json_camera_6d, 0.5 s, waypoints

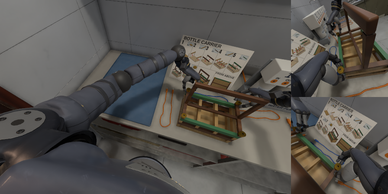R 503 30 598, -28 54 79, 5 -81 58, 28, tips 15 26 124, 24 69 125, 6 68 125, -10 41 57, -22 41 52. L 252 -46 650, -3 77 64, -99 -9 5, 28, tips 16 -25 124, 24 -67 125, 7 -68 125, -10 -41 57, -22 -41 51. Base. Head 25 55. Camera 642, 0 -57 -82
{"right": {"position": [0.503, 0.030, 0.598], "rotation": [-0.959, -0.200, -0.201, 0.048, -0.814, 0.578], "gripper": 0.028, "thumb": [0.015, 0.026, 0.124], "index": [0.024, 0.069, 0.125], "middle": [0.006, 0.068, 0.125], "ring": [-0.010, 0.041, 0.057], "little": [-0.022, 0.041, 0.052]}, "left": {"position": [0.252, -0.046, 0.650], "rotation": [-0.096, 0.630, -0.770, -0.995, -0.087, 0.053], "gripper": 0.028, "thumb": [0.016, -0.025, 0.124], "index": [0.024, -0.067, 0.125], "middle": [0.007, -0.068, 0.125], "ring": [-0.010, -0.041, 0.057], "little": [-0.022, -0.041, 0.051]}, "base": [0.000, 0.000, 0.000], "head": [0.429, 0.961]}

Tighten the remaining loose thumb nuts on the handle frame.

{"right": {"position": [0.503, 0.029, 0.598], "rotation": [-0.694, 0.387, -0.607, -0.691, -0.594, 0.412], "gripper": 0.031, "thumb": [0.014, 0.023, 0.124], "index": [0.024, 0.069, 0.125], "middle": [0.006, 0.069, 0.125], "ring": [-0.010, 0.040, 0.063], "little": [-0.021, 0.039, 0.058]}, "left": {"position": [0.250, -0.045, 0.649], "rotation": [0.568, 0.480, -0.669, -0.807, 0.482, -0.340], "gripper": 0.030, "thumb": [0.016, -0.024, 0.124], "index": [0.024, -0.069, 0.125], "middle": [0.007, -0.069, 0.125], "ring": [-0.010, -0.040, 0.063], "little": [-0.021, -0.039, 0.056]}, "base": [0.000, 0.000, 0.000], "head": [0.431, 0.959]}
